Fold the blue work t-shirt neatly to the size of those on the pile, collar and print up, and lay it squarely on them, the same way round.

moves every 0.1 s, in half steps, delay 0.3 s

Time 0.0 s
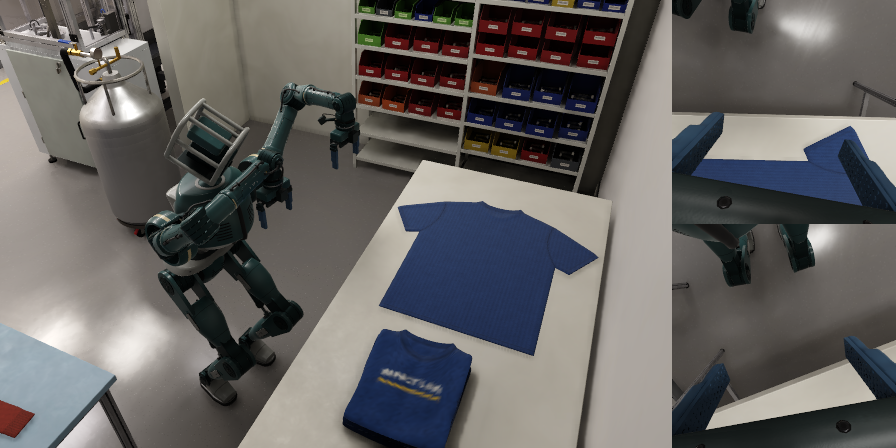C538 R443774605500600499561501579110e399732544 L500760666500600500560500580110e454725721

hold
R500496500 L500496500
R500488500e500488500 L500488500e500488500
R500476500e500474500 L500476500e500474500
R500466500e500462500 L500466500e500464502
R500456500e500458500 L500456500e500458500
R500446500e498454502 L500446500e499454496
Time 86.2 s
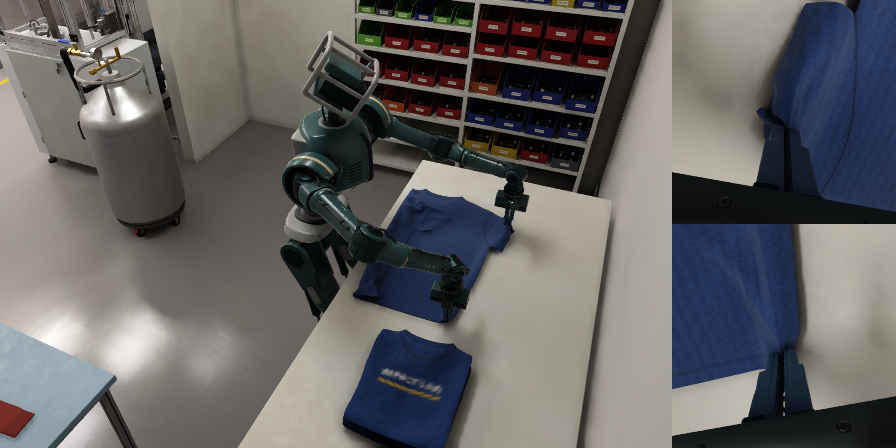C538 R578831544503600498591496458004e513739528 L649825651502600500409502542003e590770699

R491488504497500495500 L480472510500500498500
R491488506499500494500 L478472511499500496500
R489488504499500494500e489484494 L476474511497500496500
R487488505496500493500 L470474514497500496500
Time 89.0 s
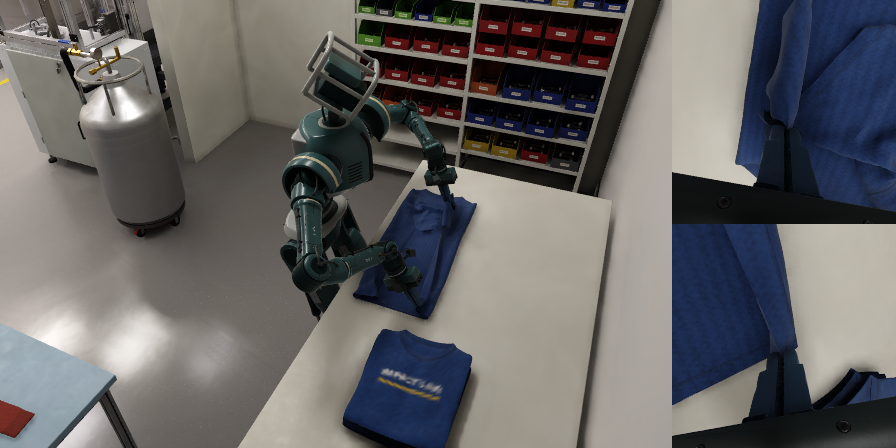C538 R556825554550583477576445465003e474755519 L596815676532594485415535539003e563763757

R493506504497500495500e483518506 L485516507
R492506502497500495500e485514505 L487516507
R494506501e485514505 L489516504498500498500
R496506503497500496500e489514504 L491514504
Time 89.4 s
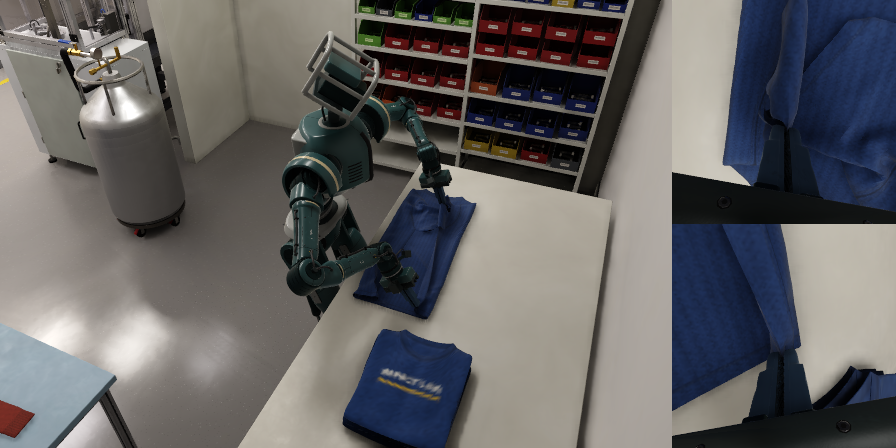C538 R554826555554581475573441466003e470760520 L593819677533593485416536539003e561761759

R496506503497498496500e489514506 L491514504
R495506503499498496500e487510505 L493514504
R496506501499500496500e489510504 L495512503
R496504501e493510506 L496512503
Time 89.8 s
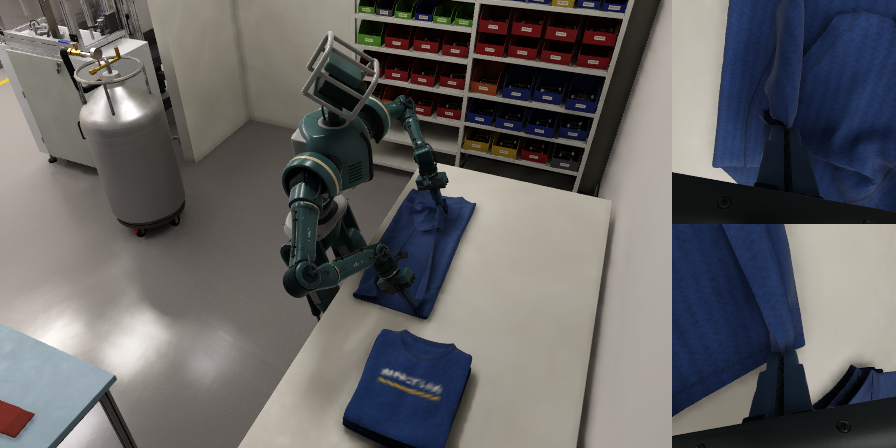C538 R553827555556578473571438467003e468763521 L590822678534593484416537539003e559760760

R498502500
L498502500
hold
hold
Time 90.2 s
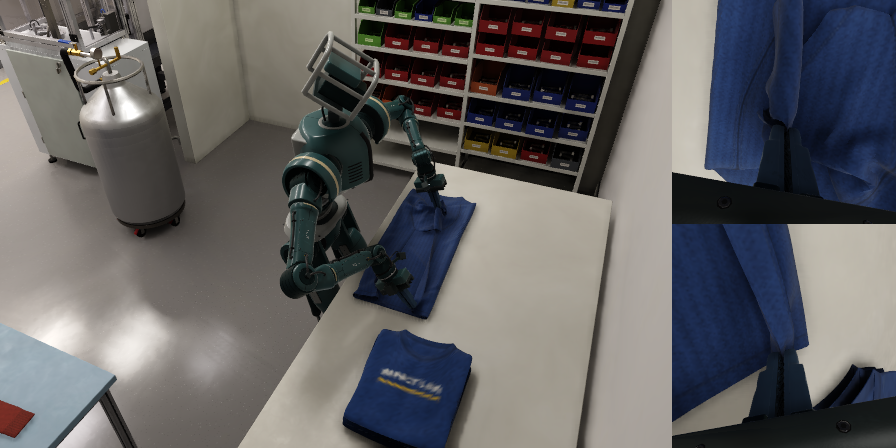C538 R552828556558577473570436468003e465765522 L589825679534593484416537539003e558760761

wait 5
R495502503500500502500 L496502503
R491502506501500504500e494504501 L495502503502500502500
R485504507504500507500e491506504 L491504504503500504500
R481504508504500509500e490504502 L489504504503500505500
R479504508504500509500e490502502 L489506504503500505500
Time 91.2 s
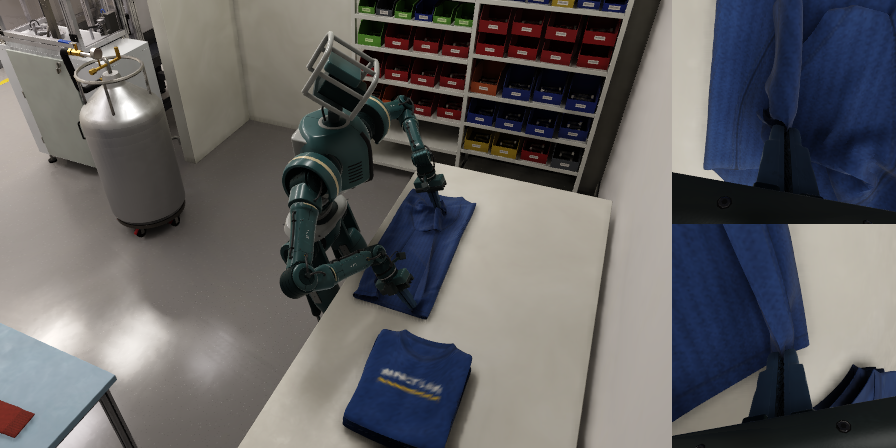C538 R552829556558577473570436468003e465765522 L589825679534593484416537539003e558760761

R478504511504500511500e492502502 L489506504501500506500
R478506511504500511500e492504502 L489506504501500506500
R479506508504500511500e492504502 L489506506503500504500
R485504507504500507500 L491504504503500504500
